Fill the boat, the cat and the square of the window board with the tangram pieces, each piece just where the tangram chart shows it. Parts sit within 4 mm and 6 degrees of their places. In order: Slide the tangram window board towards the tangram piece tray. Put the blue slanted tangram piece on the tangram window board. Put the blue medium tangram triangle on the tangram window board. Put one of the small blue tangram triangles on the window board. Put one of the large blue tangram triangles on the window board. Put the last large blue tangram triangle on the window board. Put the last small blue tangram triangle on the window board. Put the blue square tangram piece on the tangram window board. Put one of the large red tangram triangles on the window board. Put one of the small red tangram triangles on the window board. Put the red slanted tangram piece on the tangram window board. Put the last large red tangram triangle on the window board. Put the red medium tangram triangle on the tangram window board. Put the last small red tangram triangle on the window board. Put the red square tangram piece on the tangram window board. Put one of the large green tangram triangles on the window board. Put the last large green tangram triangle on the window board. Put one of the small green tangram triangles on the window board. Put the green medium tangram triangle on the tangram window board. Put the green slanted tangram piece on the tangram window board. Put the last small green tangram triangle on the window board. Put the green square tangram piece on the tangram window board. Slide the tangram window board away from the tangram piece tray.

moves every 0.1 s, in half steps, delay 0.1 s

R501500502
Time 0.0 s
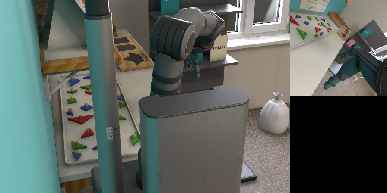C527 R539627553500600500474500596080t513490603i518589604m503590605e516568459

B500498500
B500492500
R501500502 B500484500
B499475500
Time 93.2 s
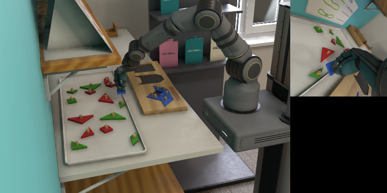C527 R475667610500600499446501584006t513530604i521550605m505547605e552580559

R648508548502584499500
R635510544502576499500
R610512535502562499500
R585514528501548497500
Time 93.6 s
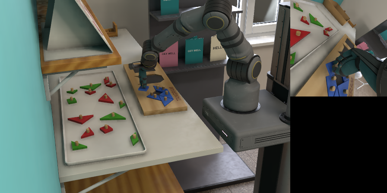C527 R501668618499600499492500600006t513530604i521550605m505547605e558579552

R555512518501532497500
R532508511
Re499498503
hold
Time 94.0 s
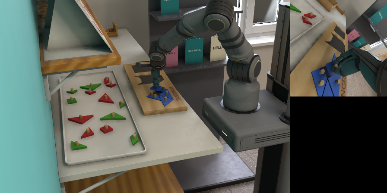C527 R510670621500600500509500600006t513530604i521550605m505547605e558579551

hold
hold
hold
hold
hold
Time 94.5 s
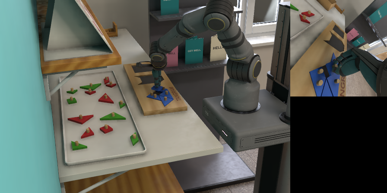C527 R510670621500600500510500600006t513530604i521550605m505547605e558579551

R499504498500498500500
R500510496
R500518496500496500500
R499522498
R500524500
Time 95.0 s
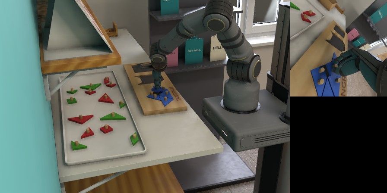C527 R510672620500600500508500600006t513530604i521550605m505547605e558579551

R500522500
R500518500
R498514501
R498510501
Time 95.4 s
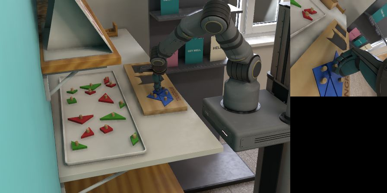C527 R510675620500600500508500600006t513530604i521550605m505547605e556580550

R499506503
R499504503
hold
hold
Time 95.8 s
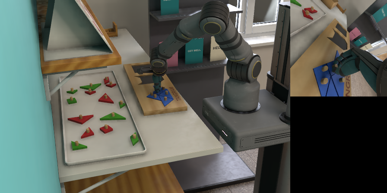C527 R510676621500600500508500600006t513530604i521550605m505547605e554581550

hold
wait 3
R500502500t500501500
Rt500499500i500499500
Ri500501500m500501500
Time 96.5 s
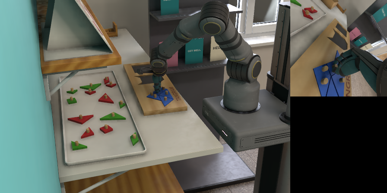C527 R510676621500600500508500600006t513530605i521550605m505547605e554581550

Rt500498500i500502500m500502500
Rt500498500i500503500m500503500
R498498501t500497500i500504500m500504500
R498486501t500494500i500506500m500508500
R498474501i500504500
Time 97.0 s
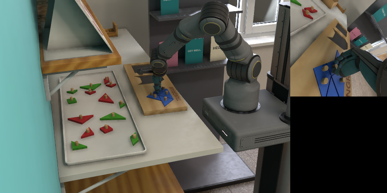C527 R510676621500600500508500600012t513527605i521554605m505550605e554581550

R488460499500496500500t500496500m500506500
R475454499500488500500
R442456495500470500500i499500500
R407462492500452500500
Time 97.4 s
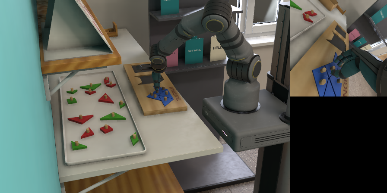C527 R509672620500600500506500600022t512522604i521557605m505557605e557579551

R370472489500434500500
R345482488500422500500
R331494486500414500500
R327504486499410503500
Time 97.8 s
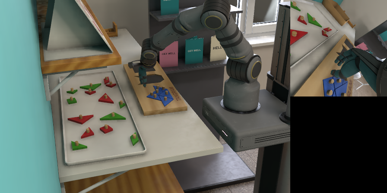C527 R493667619501600500477500597022t512522604i520557605m505557605e555579556

R333514485499414503500
R347522487499422503500
R377526489499436503500
R405528493499450503500
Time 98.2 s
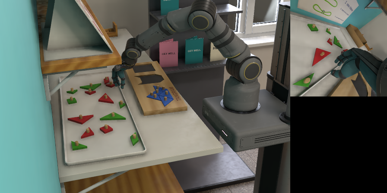C527 R467668616501600500437501578022t512522604i520557605m505557605e546583566

R440524496499468503500
R463516498499480503500
R482510500
hold
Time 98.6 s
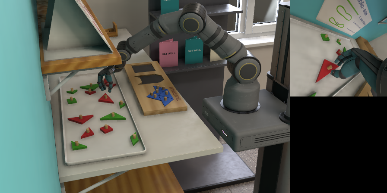C527 R455672615501600500421500561022t512522604i520557605m505557605e540588575

R497502499
hold
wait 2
R501514502t500505500i500496500m500496500
R501528502
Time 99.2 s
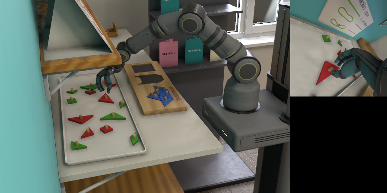C527 R454673615500600500420500560022t512522604i520557605m505557605e540588575

R501538502498500501500t500505500i500495500m500496500
R500536500t500505500i500495500m500496500
R500526500t500504500i500495500m500496500
Rt500504500i500495500m500496500
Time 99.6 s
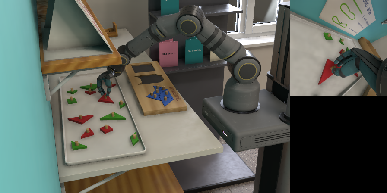C527 R454677616500600500420500560012t513527605i520552605m505553605e538590575

Rt500505500i500495500m500496500
Rt500500499m501500500
Rt500502499i500500499
Rm500500499
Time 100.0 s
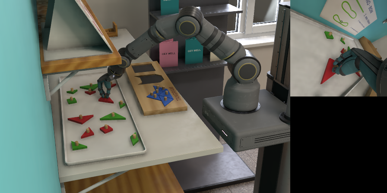C527 R454679615500600499420500560006t513530605i520547606m505550605e538590575

hold
hold
hold
R500486500
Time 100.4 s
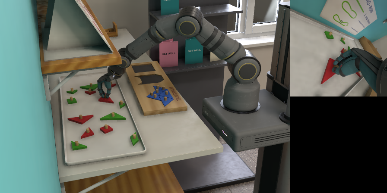C527 R454679615500600499420500560007t513530604i520548605m505551605e538590575

R501470502
R504454505501506502500
R513444509500514500500
R528446522500532500500
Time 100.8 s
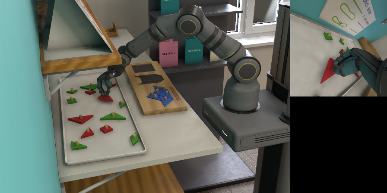C527 R454676616500600499421500561007t513530604i520548605m505551605e539589575

R545452534500550500500
R561466548502568499500
R574478557502582499500
R580488564502590499500
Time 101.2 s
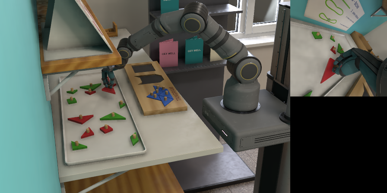C527 R460668620499600499435500576007t513530604i520548605m505551605e542586570

R583494566502596499500
R585496565502596499500
R585498565502596499500
R585500565500596500500
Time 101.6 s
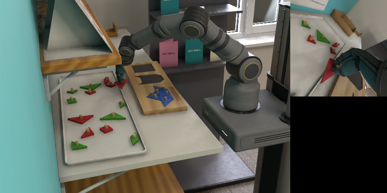C527 R472667630499600500478500597007t513530604i520548605m505551605e540588564

R585500565500596500500
R585502565499598498500
R585504565501596497500
R581508561501590497500
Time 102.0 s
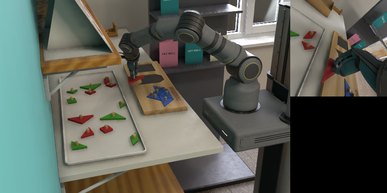C527 R485667640499600500528501596007t513530604i520548605m505551605e536593565

R574512555501580497500
R559514545500566500500
R543514535500550500500
R528512522500532500500
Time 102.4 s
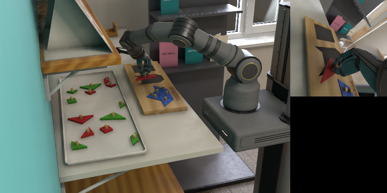C527 R498669649500600500570500572007t513530604i520548605m505551605e531600572

R518508514499518498500
hold
R504502503500504500500
hold
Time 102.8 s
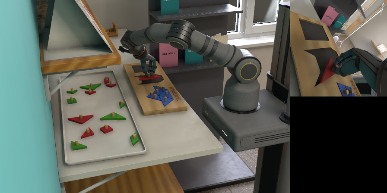C527 R501670651500600500577500564007t513530604i520548605m505551605e530601575

hold
hold
R496504500498496501500
R493508499496492500500
R493516499496490500500
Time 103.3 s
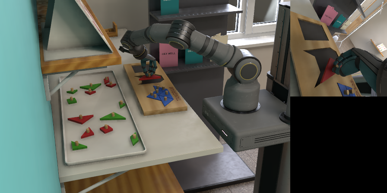C527 R501670651500600500577500564007t513530604i520548605m505551605e530601574

R496522500
R498524501
R500522500
R500518500
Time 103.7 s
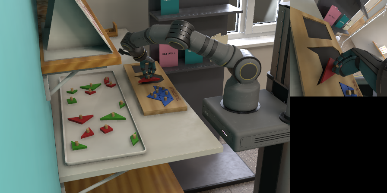C527 R500674651500600498574501567007t513530604i520548605m505551605e530602575

R500514500
R499510498500502500500
R496506495
R496504495500504500500
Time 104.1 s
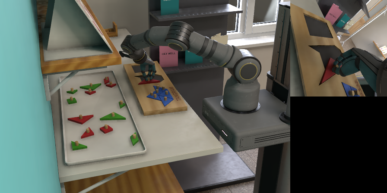C527 R500676651500600498575501567007t513530604i520548605m505551605e529603575

R496502495
R498502496
hold
R499500498
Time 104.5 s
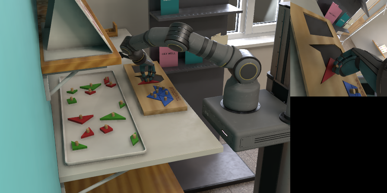C527 R499677651500600498576501565007t513530604i520548605m505551605e529604575

Rt501502500
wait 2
Rt500501500
R500502500t499500500m500499500
Rt500499500i500501500m500501500
Rt500498500i500502500m500502500
R500500500t500497500i500503500m500503500
R500496500t500496500i500504500m500504500
